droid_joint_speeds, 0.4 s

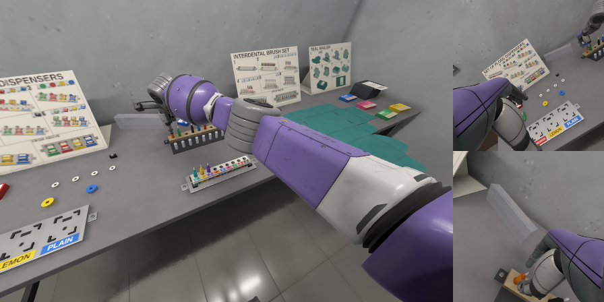R joints 110 4 -70 38 47 -61 37, 752 -43 67, -1 1 -100, 100 0 -1, 14, tips 15 26 125, 15 67 125, 6 44 74, -10 40 66. L joints 123 93 -46 125 95 -95 33, 379 359 322, 0 0 -100, -100 0 0, 96, tips 15 12 123, 21 -106 124, 4 -106 125, -13 -107 122. Torso joints 339. Base. Head -25 45. Camera 185 -35 441, 64 -31 -70, -43 -90 0

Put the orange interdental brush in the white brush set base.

[-0.06, -0.05, 0.00, -0.12, -0.03, 0.11, -0.03, 0.86, 0.000, 0.000, 0.000, 0.000, 0.000, 0.000, 0.000, 0.000, 0.000, 0.000, 0.000, 0.000, 0.00, 0.00, 0.00, 0.00, 0.00, 0.00, 0.00, 0.00, 0.000, 0.000, 0.000, 0.000, 0.000, 0.000, 0.000, 0.000, 0.000, 0.000, 0.000, 0.000, 0.000, 0.000, 0.000, 0.000, 0.00, 0.00]
